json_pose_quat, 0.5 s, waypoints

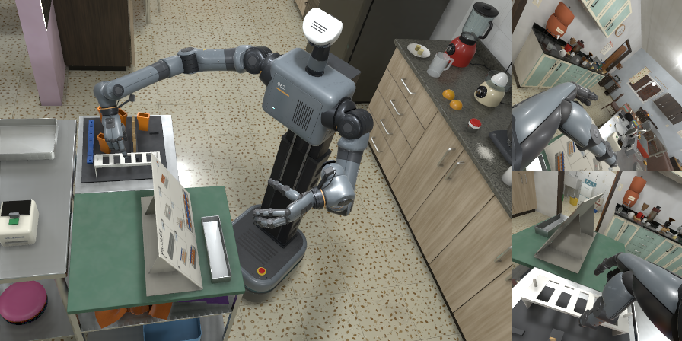R 554 -432 1039, -19 17 -97, 69 72 -1, 54, tips 17 -2 124, 28 94 125, 6 44 75, -13 40 66. L 555 218 1363, 34 -93 -16, -92 -36 14, 96, tips 17 13 122, 29 -106 123, 6 -107 125, -18 -107 121. Base. Camera 1258 572 2351, -58 -33 -75, -65 74 17
{"right": {"position": [0.554, -0.432, 1.039], "rotation": [0.121, -0.371, -0.920, -0.044], "gripper": 0.054, "thumb": [0.017, -0.002, 0.124], "index": [0.028, 0.094, 0.125], "middle": [0.006, 0.044, 0.075], "ring": [-0.013, 0.040, 0.066]}, "left": {"position": [0.555, 0.218, 1.363], "rotation": [0.408, 0.653, -0.390, 0.505], "gripper": 0.096, "thumb": [0.017, 0.013, 0.122], "index": [0.029, -0.106, 0.123], "middle": [0.006, -0.107, 0.125], "ring": [-0.018, -0.107, 0.121]}, "base": [0.000, 0.000, 0.000]}

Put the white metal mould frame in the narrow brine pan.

{"right": {"position": [0.552, -0.431, 1.014], "rotation": [0.108, -0.372, -0.921, -0.041], "gripper": 0.043, "thumb": [0.017, 0.006, 0.124], "index": [0.028, 0.086, 0.125], "ring": [-0.013, 0.040, 0.067]}, "left": {"position": [0.555, 0.217, 1.363]}, "base": [0.001, 0.000, -0.001]}
